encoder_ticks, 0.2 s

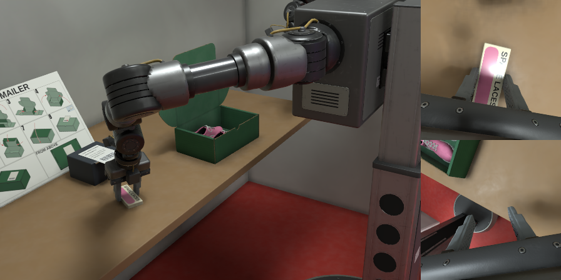R joints 113 65 -115 134 -61 10 -57, 392 -299 179, 4 34 -94, 60 -76 -25, 58. L joints 89 60 -118 104 -44 -12 -76, 515 404 16, 28 -13 -95, -41 -91 0, 43. Torso joints 715. Base. Camera -397 1262 730, 53 -74 -42, -82 -57 -5
3339,2782,739,3569,1354,2156,1404,58,3059,2735,701,3227,1550,1910,1187,43,715,0,0,2048

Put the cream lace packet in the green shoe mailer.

3339,2784,739,3570,1354,2156,1403,58,3099,2749,713,3256,1504,1920,1208,38,716,0,0,2048
